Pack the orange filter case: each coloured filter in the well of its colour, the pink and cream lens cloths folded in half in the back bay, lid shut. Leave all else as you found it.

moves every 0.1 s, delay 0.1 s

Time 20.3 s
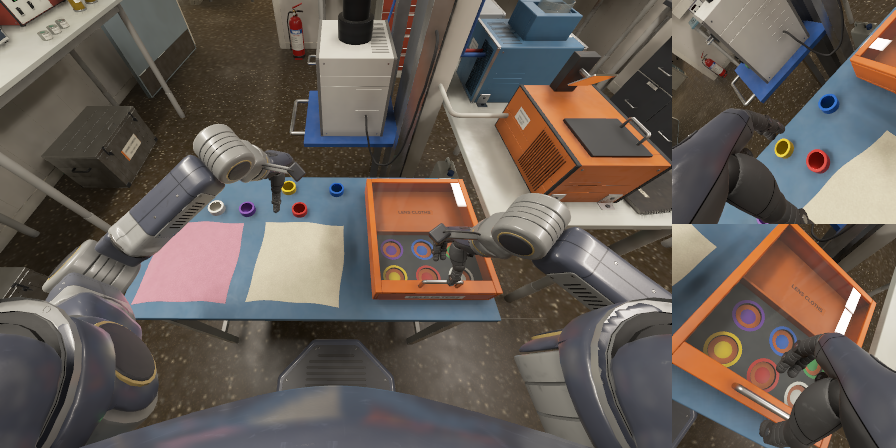C558 R563632301500594466501534594050t515514624i524576625m506580625r490540566l478539560e623588245 L471619349500600500473500404096t515512623i523394624m506394625r490460566l478461560e402599286 E500558

R499519492t500510500i500495500m500489500
R499518492t500504500i500497500m500495500
R500516493t500503500m500497500
R500513494i500498500
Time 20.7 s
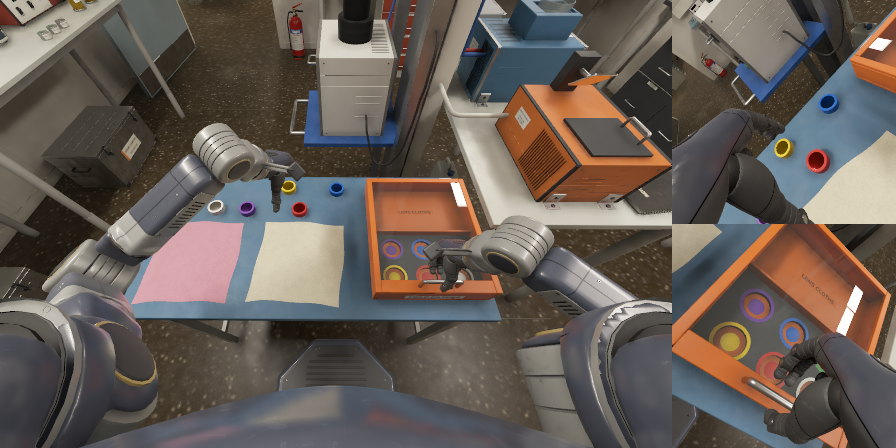C558 R562640298500594466501534594033t515522624i524570626m506571625r490540566l478539560e622590239 L471619349500600500473500404096t515512623i523394624m506394625r490460566l478461560e402599286 E500558

R499508496t501508498i499495499m500495498r500501498l501500498
R500503498t500502500i500498500m500498500r500501500l501500500
Ri500501500m500501500r500500501
Rl500500501
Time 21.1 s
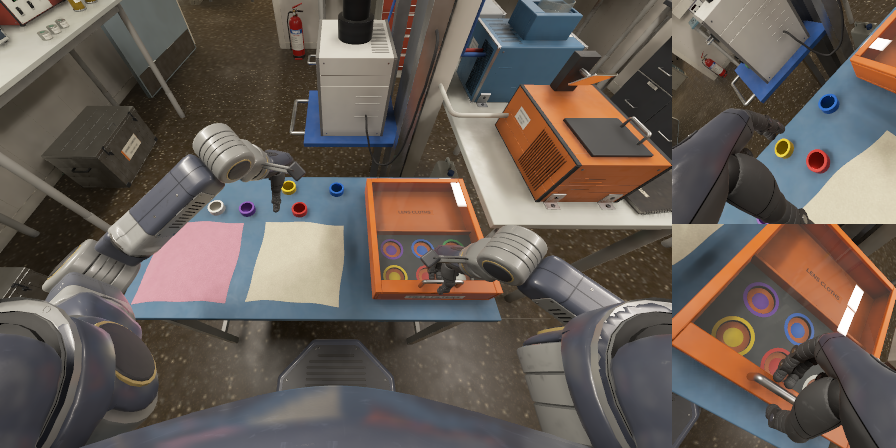C558 R563642297500594466501534594027t515525624i524568625m506568625r490540566l479539559e622591237 L471619349500600500473500404096t515512623i523394624m506394625r490460566l478461560e402599286 E500558

hold
Rt500505500i500495500m500496500
Ri500495500
Rt500505500i500495500m500496500
Rt500504500i500495500m500496500
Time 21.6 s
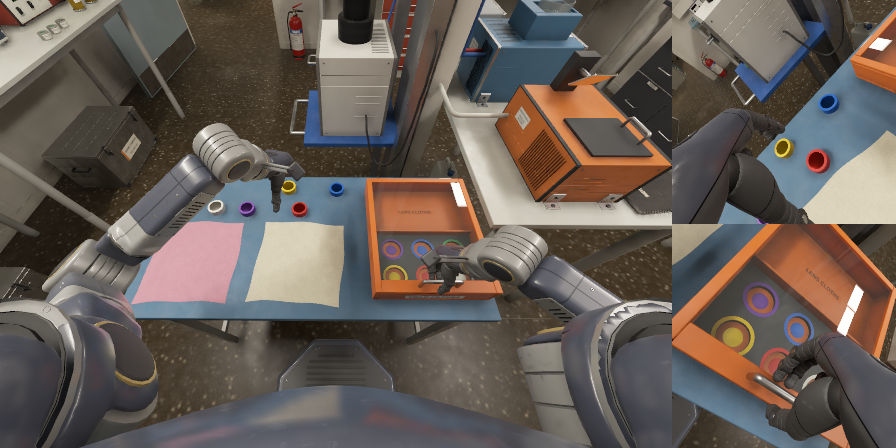C558 R563642297500594466501534594021t515529624i524565625m506566625r490540566l479539560e622591237 L471619349500600500473500404096t515512623i523394624m506394625r490460566l478461560e402599286 E500558

Rt500504500i500495500m500496500
Rt500504500i500495500m500496500
Rt500504500i500495500m500495500
Rt500504500i500495500m500496500
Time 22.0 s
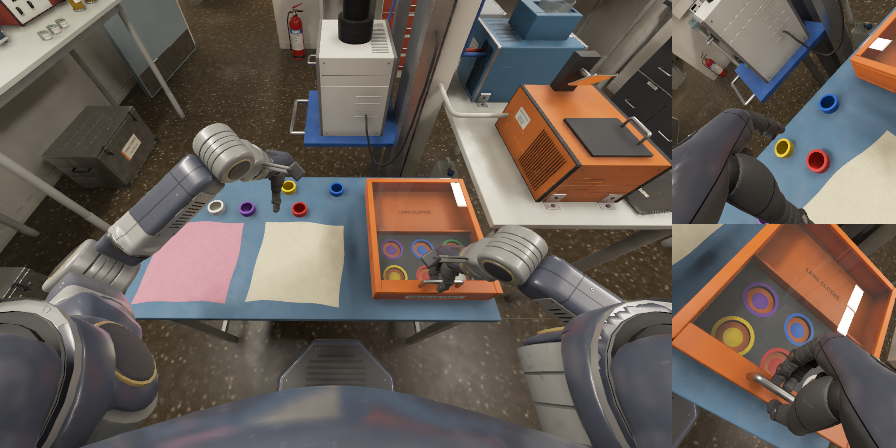C558 R563642297500594466501534594013t515533624i524559625m506562625r490540566l479539560e622591238 L471619349500600500473500404096t515512623i523394624m506394625r490460566l478461560e402599286 E500558

Rt500505500i500494500m500495500
Rt500505500i500494500m500495500
Rt500505500m500495500
Rt500500499i500498499m500495500
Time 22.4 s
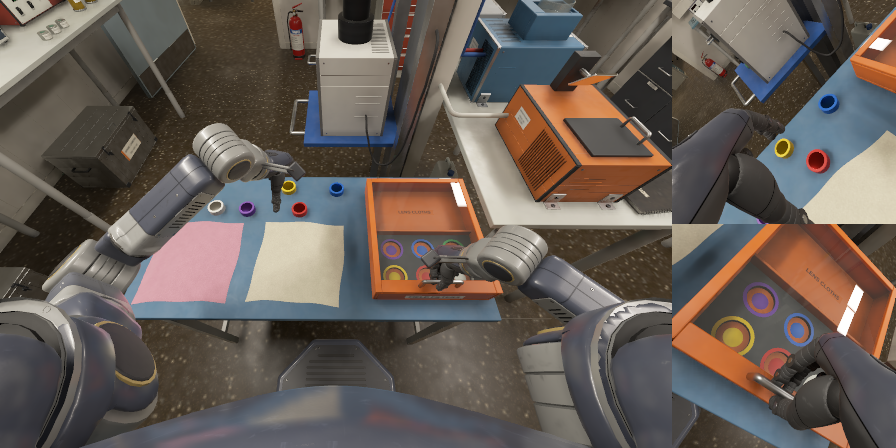C558 R563642297500594466501534594001t515538625i524553626m506555625r490540566l479539560e622591238 L471619349500600500473500404096t515512623i523394624m506394625r490460566l478461560e402599286 E500558

Rt500506498i499495498m500499499
R499500499t501517493i497490496m500495496r500500497l500500498
Rt503527489i496486495m499491494l501500497
Rt503528487i496485493m499490494r500500497
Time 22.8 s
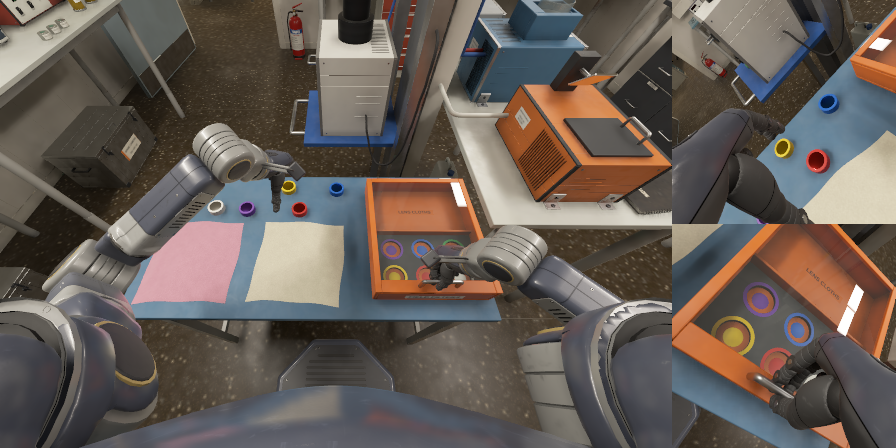C558 R562643297500594466501534594000t515540624i524552626m506551624r490540565l478539559e622591238 L471619349500600500473500404096t515512623i523394624m506394625r490460566l478461560e402599286 E500558

R500496500m499491495r500500497l501501497
R499490501t503526488m500492496r500500497
R498482502502500500500m500493496r500500497l500500498
R498475503503500500500r500500497l500500498
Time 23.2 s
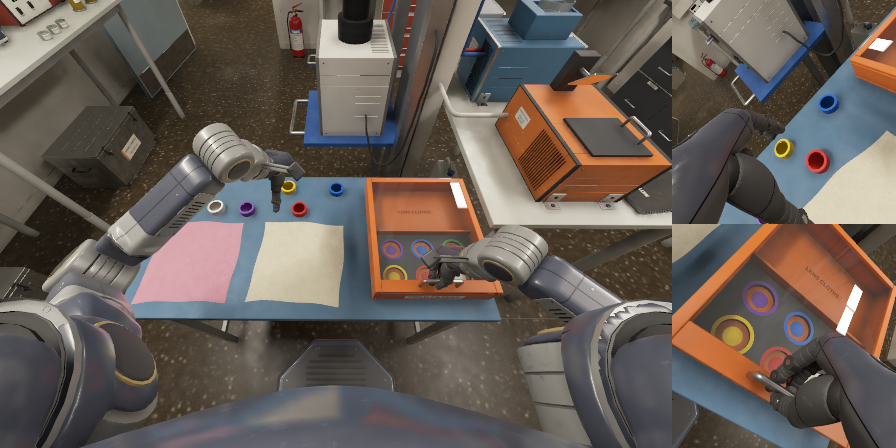C558 R562641297500594466501534594000t516541624i528550625m505549623r490540561l479540555e622590238 L471619349500600500473500404096t515512623i523394624m506394625r490460566l478461560e402599286 E500558

R499479503l500500498
R499489502501499500500i492487494r500501497l500501498
Rl500501498
Rt503525488m500494496
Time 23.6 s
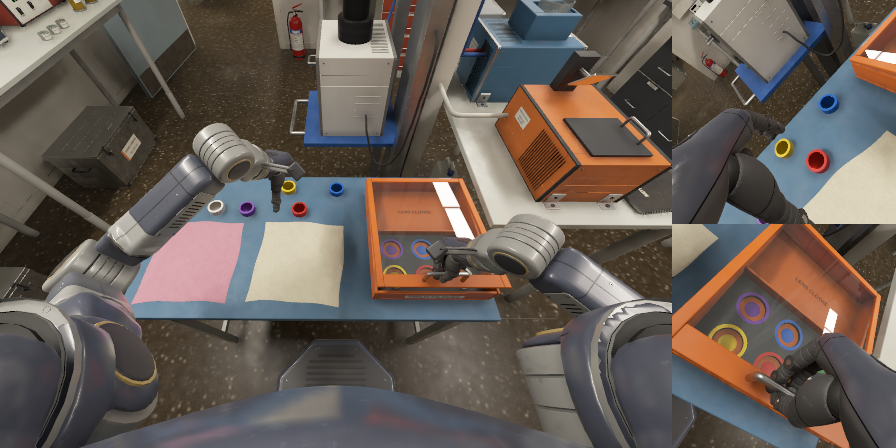C558 R562634298500595468501532595000t515542623i524550625m505548622r490540558l479540553e623589240 L471619349500600500473500404096t515512623i523394624m506394625r490460566l478461560e402599286 E500558

R500498501
R500494502t504524489r500501499l500501499 L502502502t500492501i501511501m500508500
R500488504501500500500 L506506507500501500500t500488501i501515501m500512500
R500479506502500500500 L510510511500502500500t500488501i500513500m500512500
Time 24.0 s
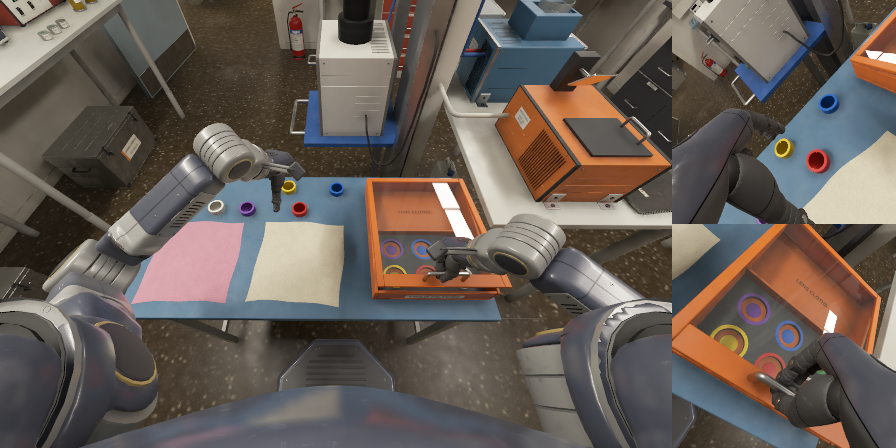C558 R562633299500595468501532595000t515542623i521551625m506549622r490541557l478541551e623589241 L472620350500600500473500404092t515508624i524402626m506398625r490460566l478461560e403600287 E500558

R500471509503500500500r499502499e505489515 L513514515500503500500t500488500i500511500m500512500
R501464513504500500500e505483522 L515516517500504500500t500487500i500505500m500512500
R501458517505500500500 L515516518501504500500t500494500i500505500m500510500
R501455521506500500500 L515515518501504500500t500495500i500505500m500505500
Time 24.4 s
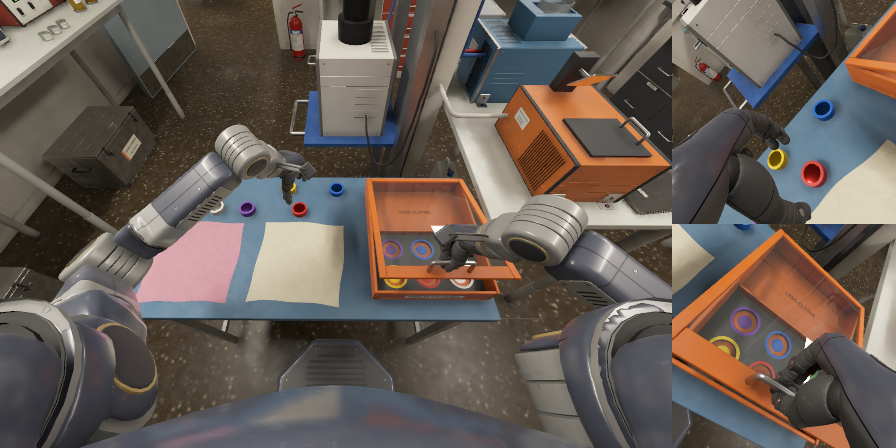C558 R562621303499596473501527596000t515542623i521551625m506548622r490543556l478542551e625584249 L478626357500600499468499405062t515492624i524414625m506414625r490460566l478461560e408600292 E500558

R501455525506500499500 L515515518500504500500t500497500i500502500
R501456528506500499500t503523489 L515515518500504500500t501485499i499507500m500505499r500499498l501500498
R501458530506500500500e501473528 L516515518501503499500t500498500i500502500m500502500r500499500l501500500
R501460532505500500500t503524489 L516516518501503499500t500490499i500507500m500506499r500500499l501500499
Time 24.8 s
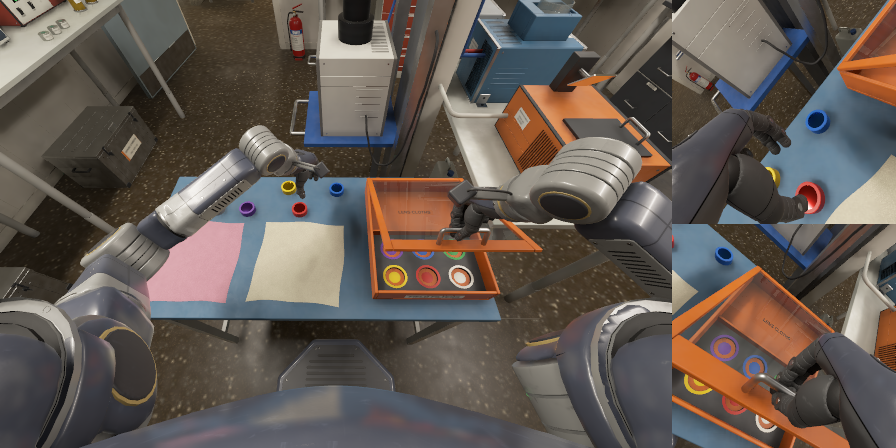C558 R563602313500598481501519598000t515542623i521550625m506548622r490543556l478542551e626574262 L485633365499600499462499407048t516483624i523420625m506420625r490459565l479461559e414600296 E500558

R501462535504501500500 L515516518501504500500t499506500i500498500m501498500r500500501l500500501e513496512
R501464537503501500500t502524489 L515516518500504500500
R501466539503500500500 L515515518500504500500i500496500m500497501r500500501
R501469540503500500500t504525488 L516515518501503500500
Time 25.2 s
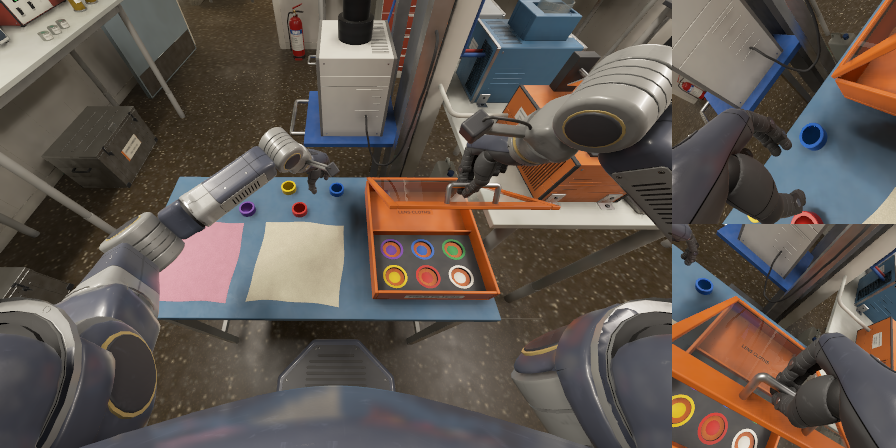C558 R563586328500599486501514599000t514542623i521550625m506548622r490543556l478542551e624563274 L492641373500600499457499410052t515486624i523420625m507419625r490459566l479461560e420598302 E500558

R501471542503500500500e489480525 L516515518501503499500
R500474543503500500500e488479523 L515515518501504499500
R500476544503500500500i499487494e486481523 L515515518500504500500
R500479546e483484525 L514514516500503500500
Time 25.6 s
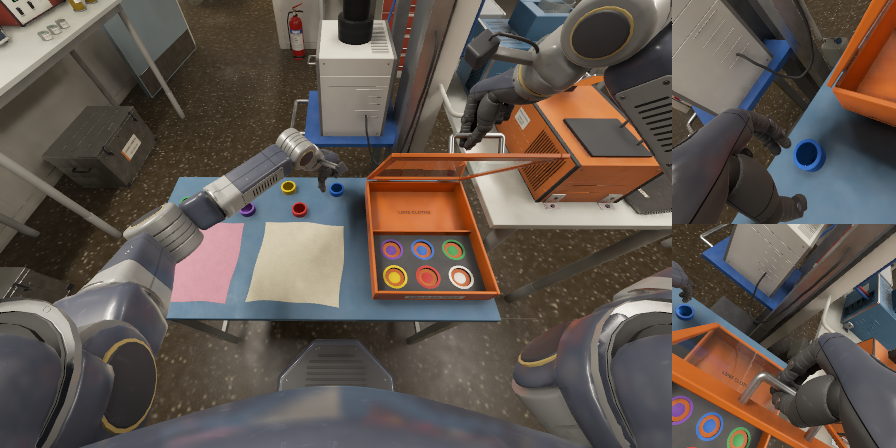C558 R563574346500599490501510599000t515543623i521550625m506548622r490543556l478542551e618554284 L498647381500600500452500412054t515488624i523419625m506419626r490460566l479461560e429597306 E500558

R500482546e481487526 L511511513501503500500
R499485546i495489495e478488527 L506507508
R498488546501500500500e477488525 L502502502
R498490547e475489524
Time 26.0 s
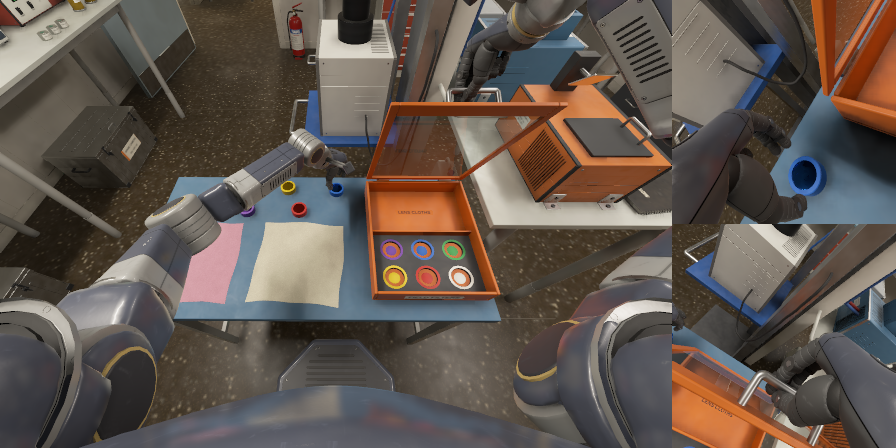C558 R563568367500600490501510600000t516545623i527548624m506548622r490543556l478542551e609549295 L503652386500600500449500414054t515488624i523419625m506419626r490460566l479461560e434596308 E500558

R499493548
R498496543i493489495
R498498535
R499498523
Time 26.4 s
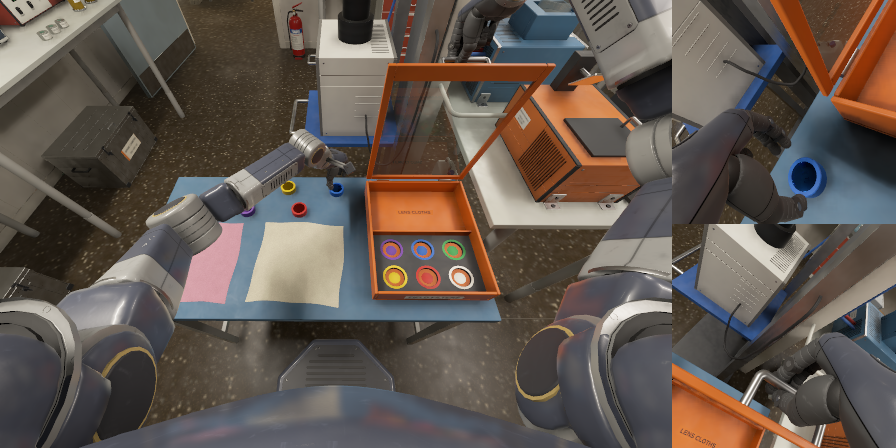C558 R563565386500600490501510600000t516546622i525550625m506548622r490543556l478542551e597545304 L503652386500600500449500414054t515488624i523419625m506419626r490460566l479461560e434596307 E500558

R499499509t503521490i495486494
Ri496486494
hold
Rt504522489i501483493
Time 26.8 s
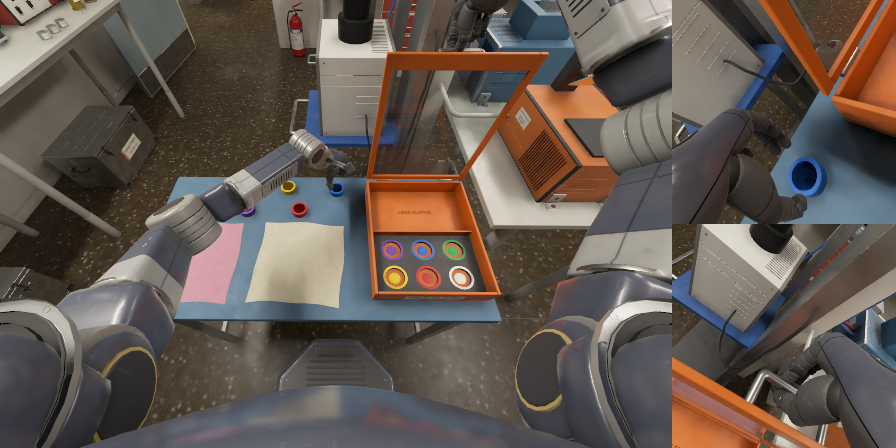C558 R563565391500600491501509600000t515545622i519553626m506548622r490543556l478542551e595545306 L503652386500600500449500414054t515488624i523419625m506419626r490460566l479461560e434596307 E500558

Rt501511496i500491497m500497499 L500503499t500504500i500496500m500496500
Rt500499500i499500500m500499500 L500508500
Rt500498500i499501500m500501500 L500514500
Rt499497500i498503500m500503500 L500518500
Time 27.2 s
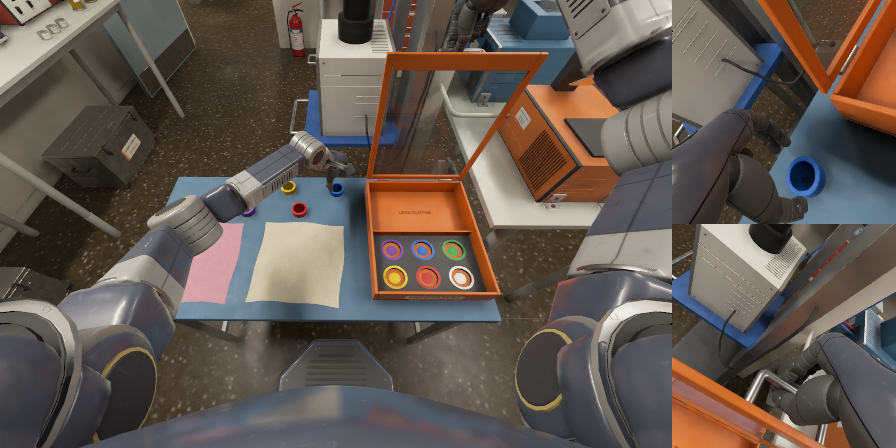C558 R563565391500600491501509600000t515544623i520554627m506548622r490543556l478542551e595545305 L503655386500600500449500414060t514491624i523415625m506415626r490460566l479461560e436597307 E500558

Rt499497500i498504500m500505500 L500519500
Rt499488501i500511500m500513502r500499502l500500503 L501516499
Rt499488501i502511500m501513502r500498506l501498505 L500510499
Rt500490501i504507499m501510502r500499504l501497505
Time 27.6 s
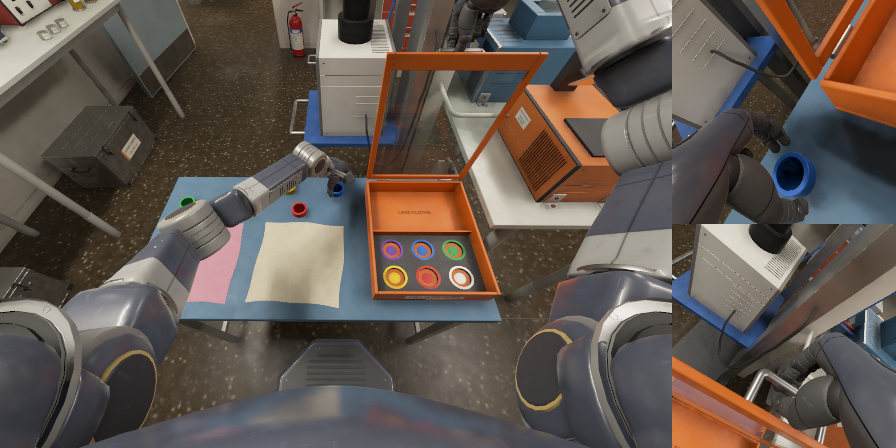C558 R563565391500600491501509600008t515537623i518561626m506558623r490542557l478542552e595545306 L503662387500600500449500414061t514491624i523415625m506415626r490460566l479461560e438599306 E500558

R499499498t500493501r500499506l501498504 L499500499
Rt500494501i503500499m500502501r500499505l500500503
Rt500495501l500500502
Rl500500502
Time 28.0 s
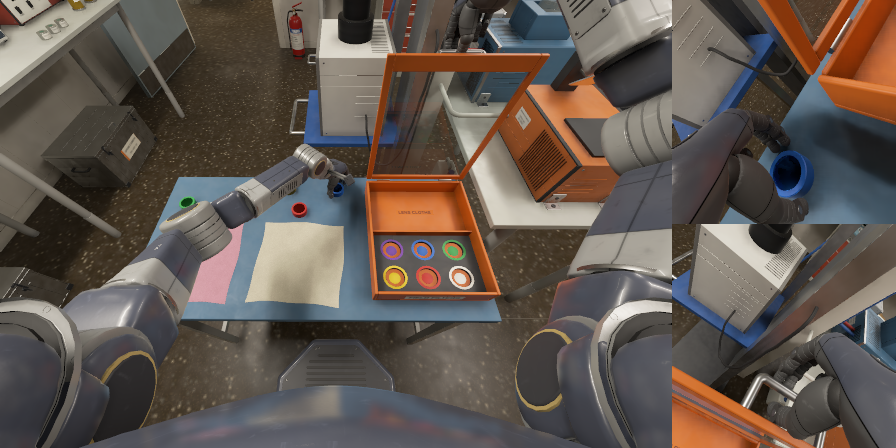C558 R563565391500600491501509600021t515529624i522566625m506564625r490541564l478539557e595545305 L503663387500600500449500414061t514491624i523415625m506415626r490460566l479461560e438599306 E500558

Rr500500501
R499498498t501498500 L500499498
hold
R498499497
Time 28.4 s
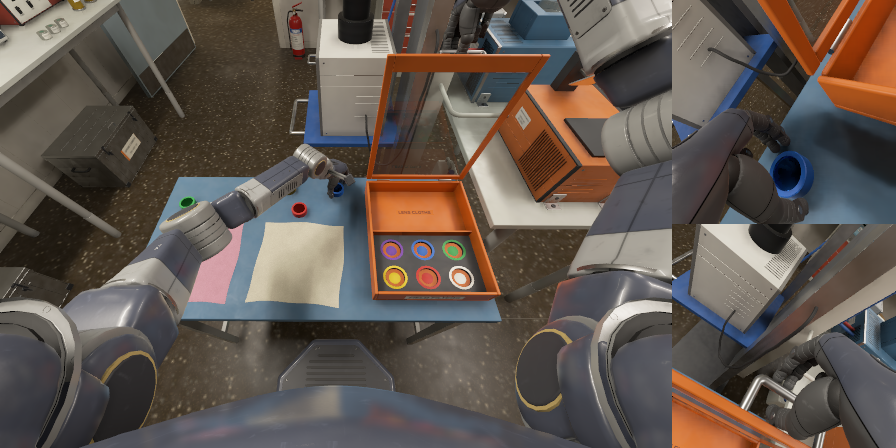C558 R563565391500600491501509600023t515527625i523565625m506565625r490540566l478539559e595545305 L503663387500600500449500414061t514491624i523415625m506415626r490460566l479461560e438600306 E500558

hold
R499499498t500500499
Lt501494500i500504500m500504500
Lt501488500i500512500m500512500
Lt501495500i500502500m500502499
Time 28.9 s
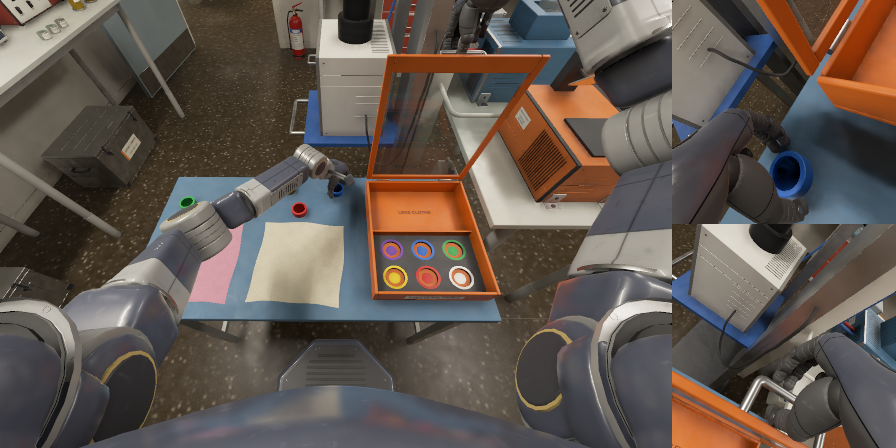C558 R563565391500600491501509600023t515527624i523565625m506565625r490540566l478539559e595545305 L503663387500600500449500414056t515489624i523417625m506417626r490460566l479461560e438600306 E500558

Rt500500501 Lt500492500i500502500m500502499r500500498l500500498
Lt500489499i500502500m500502499r500500497l501500497
Lt501485498i500507499m500507499r500500497
R499498499t500501500 L500497499i499508499m500509499r500500497l501499497
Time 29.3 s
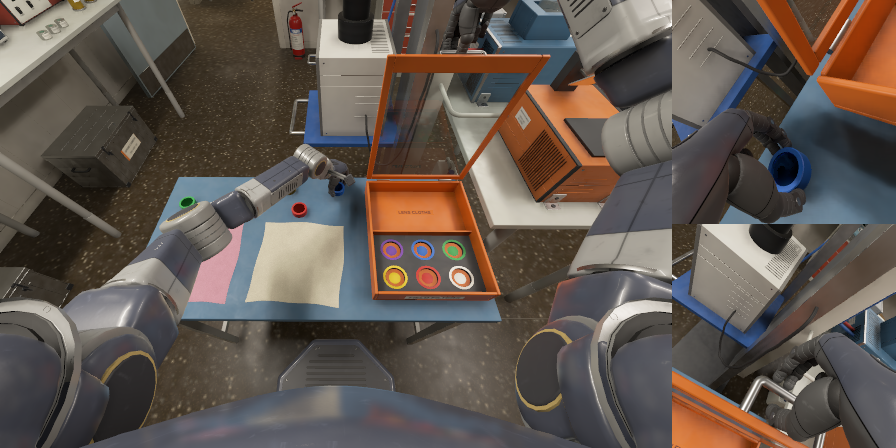C558 R563565391500600491501509600023t515527624i523565625m506565625r490540566l478539559e595545306 L503663387500600500449500414044t515481624i524422626m506421625r490460564l479461557e438600306 E500558

R499492499 L500488499t501487498i499508499r500500497
R499483498 L500478496m500509498r500500497l500500498
R499475497 L501471486500502500500m500508498r500500497l500500498e486493501
R499471494 L504469473500504500500l500500498e481496498
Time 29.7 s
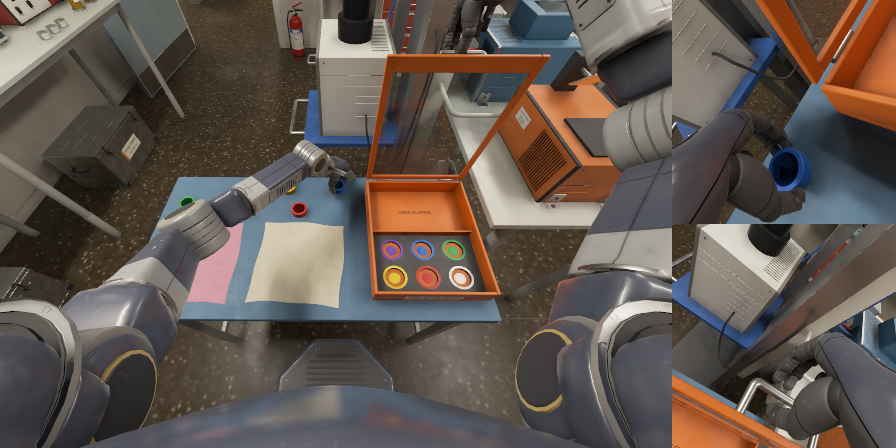C558 R563560390500600491501509600022t515528624i523565625m506565625r490540566l478539559e593541306 L504657385500600500449500414043t515481624i523423625m506422625r490460560l479460555e434598306 E500558

R498475483501498500500 L507472462500506500500r500499497l500499498e480502493
R499482470501495500500 L511478454500507500500e483505491
R501490460501494500500e522510487 L518482453500507500500e491505494
R502496455501494501500 L525485456499507500500r500499499l500499499e500503498
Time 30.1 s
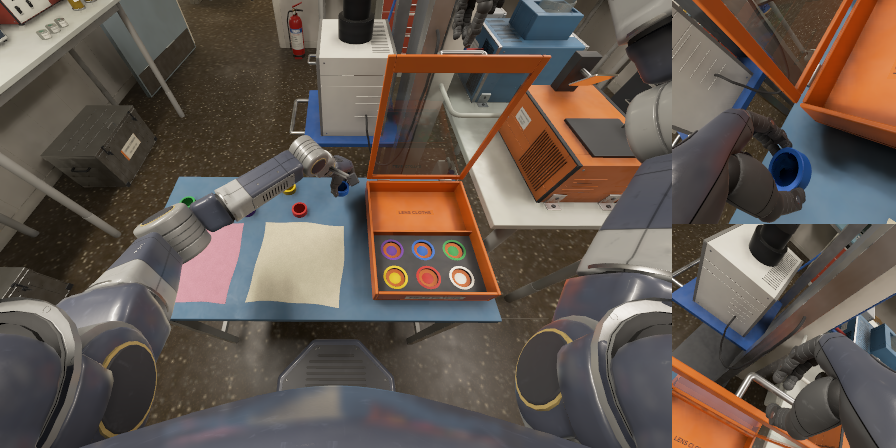C558 R563551382501600493496507600022t515528624i523565625m506565625r490540566l478539559e600540301 L508646369500600501441501419043t515481625i523423625m506422625r490459557l478459552e427600303 E500558

R506505455501493501500 L533491461499508500500e511501503
R510511458501493500500e530517475 L540495466499510500500e519499507
R516520465500491500500e529522473 L544498470499510500500t500486497r499499499l500500499e525498509
R521526472500489501500e526529473 L545498472500509500500e529497509
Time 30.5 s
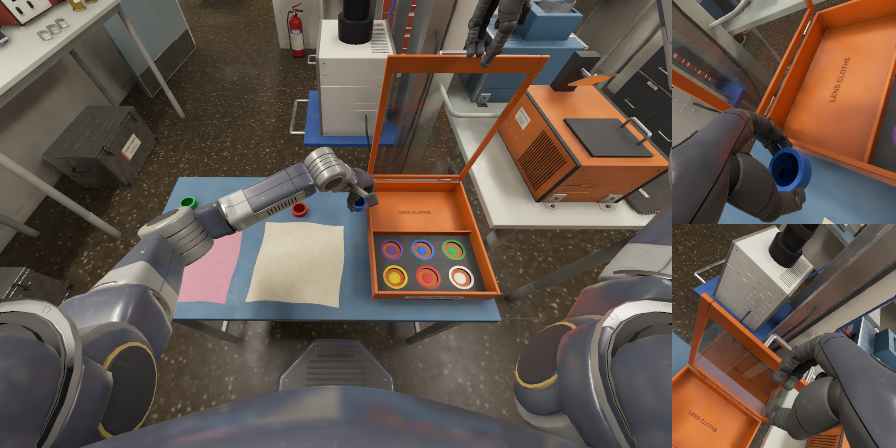C558 R566554364501600495486505599022t515528624i523565625m506565625r490540566l478539559e612548291 L523642353500600500431500427043t515481625i523423625m506422625r490458557l478458551e434600305 E500558

R524530478501490501500 L545499473500508500500e531496508
R525531482501492501500 L544500473500507500500e532496507
R525532483501493500500 L544499473500507499500e533496505
R525532484501493500500 L544499473500508499500e535495503
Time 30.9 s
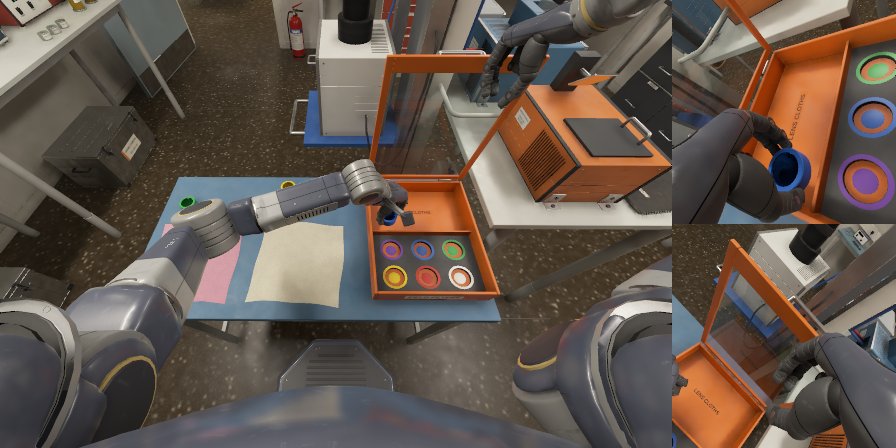C558 R577567355500600497472503596022t515528624i523565625m506565625r490540566l478539559e621563279 L543642341499600500423499436043t515481624i523423625m506422625r490458556l478459551e448598308 E500558

R525531484501493500500 L542499474500508500500e535493502
R525531483501493500500 L539501475500508500500e533494500
R525531483501492500500 L530510481500506499500e525500496
R524530484501493500500 L518519488e517505494
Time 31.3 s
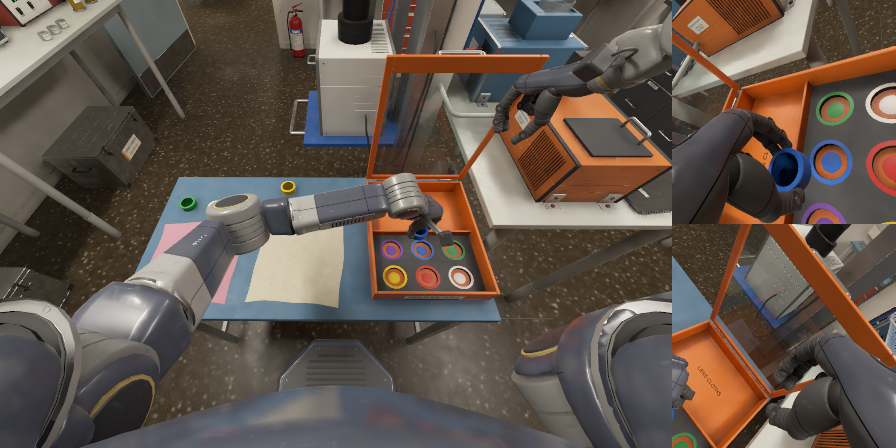C558 R587580349500600499463501593022t515528624i523565625m506565625r490540566l478539559e623574269 L559643332499600499417499445043t515481624i523423625m506422625r490458556l478459551e459596309 E500558

R520526487501494500500 L507523494e508508494
R514519490501495500500 L501520497e503507495
R507510494 L498512499
hold
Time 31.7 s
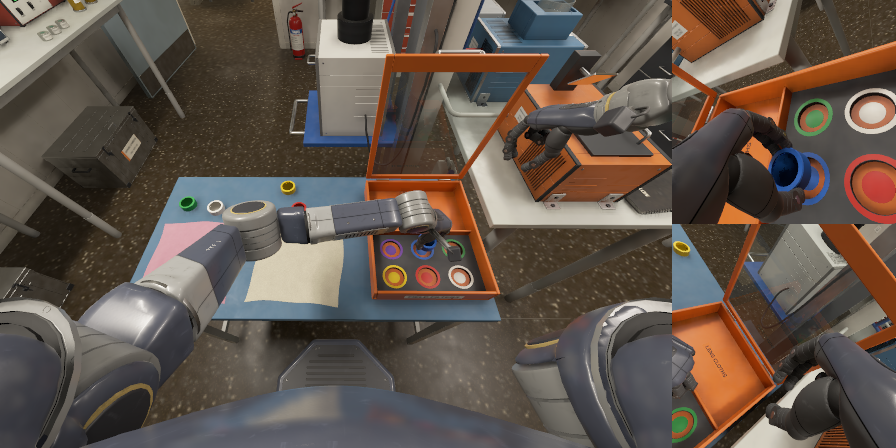C558 R597592344500600500454500589022t515528624i523565625m506565625r490540566l478539559e623584259 L565653329500600499416499447043t515481624i523423625m506422625r490458556l478459551e464599306 E500558

hold
hold
L500504496
L500509494
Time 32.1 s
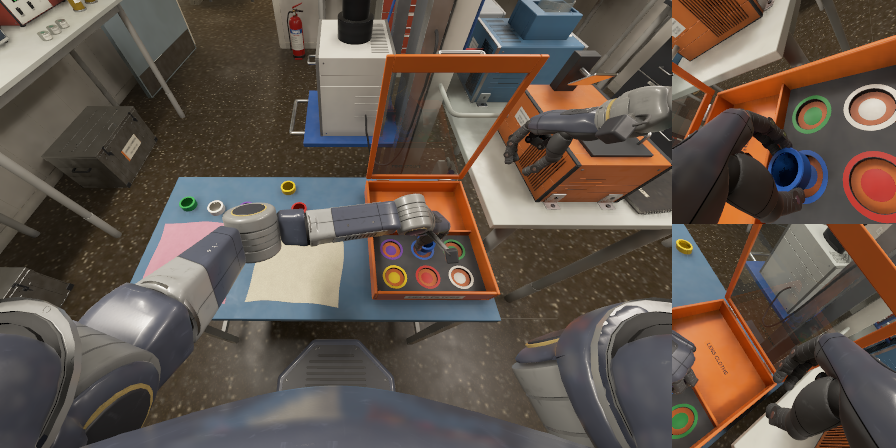C558 R597592343500600500454500589022t515528624i523565625m506565625r490540566l478539559e623584259 L565653329500600500416500446043t515481624i523423625m506422625r490458556l478459551e464599306 E500558

L499512495
L498511498
R499499499 L499508500
L499505500
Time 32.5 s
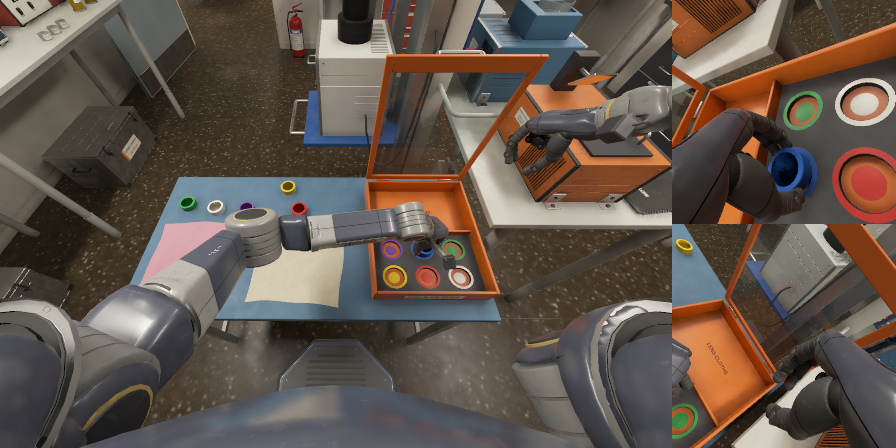C558 R597592343500600500454500589022t515528624i523565625m506565625r490540566l478539559e623584259 L565658327500600500416500446043t515481624i523423625m506422625r490458556l478459551e464601304 E500558

hold
hold
L499501499t501489499i500504500m500506499
Lt500496500i500502500m500502500
Lt500501500i500499500m500499500
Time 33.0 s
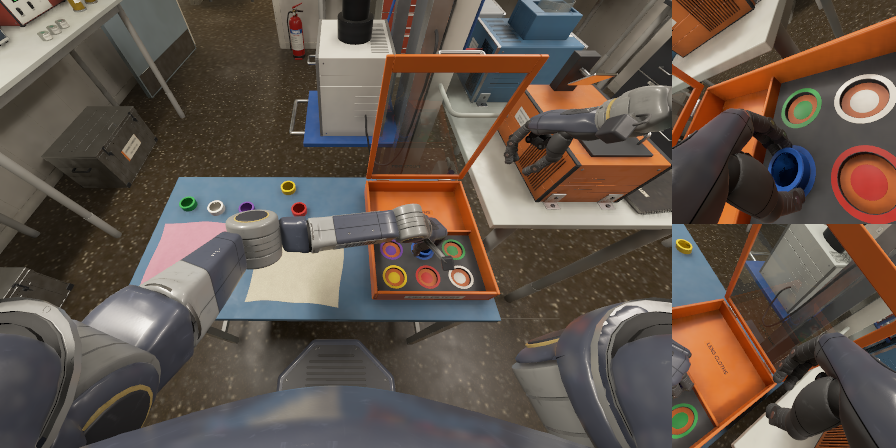C558 R597592343500600500454500589022t515528624i523565625m506565625r490540566l478539559e623584259 L565659328500600500416500446043t515481624i524423625m506422625r490458556l478459551e464602304 E500558

Lt500502500i500498500m500498500
Lt500503500i500497500m500497500
Lt500504500i500496500m500497500
Li500496500
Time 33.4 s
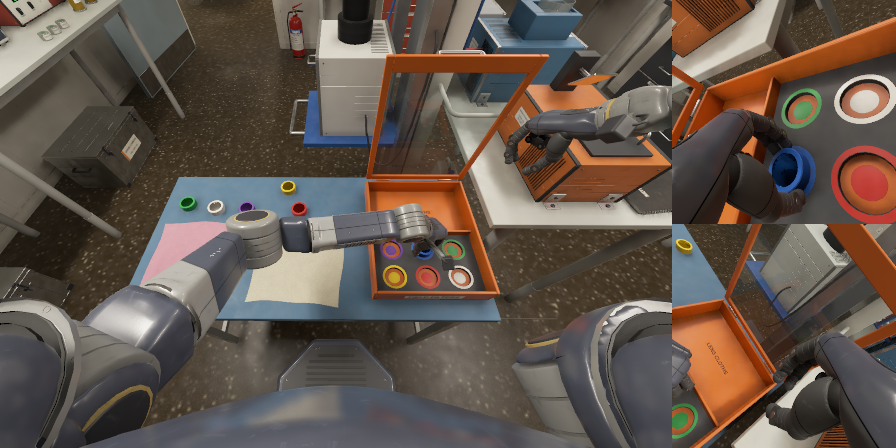C558 R597592344500600500454500589022t515528624i523565625m506565625r490540566l478539559e623584259 L565659328500600500416500447047t515483624i524422625m506420625r490458556l478459551e464601304 E500558

Lt500504500i500496500m500499500
Lt500504500
hold
L498498499i499499500
L498489498
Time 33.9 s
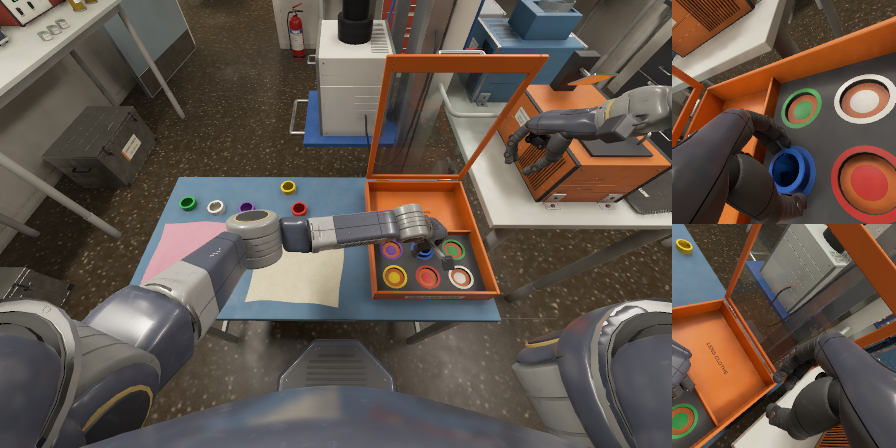C558 R597592343500600500454500589022t515528624i523565625m506565625r490540566l478539559e623584259 L565659328500600499416500447055t515487624i524417625m506418625r490458556l478459551e464601304 E500558

L498476499i500501500r500501502l500501501
L494466502i501502500m500501500r500500503l501501504
L486463505501499500500r500501503l501501503e488487511
L473474510500496500500r500501507l501501505e478493508
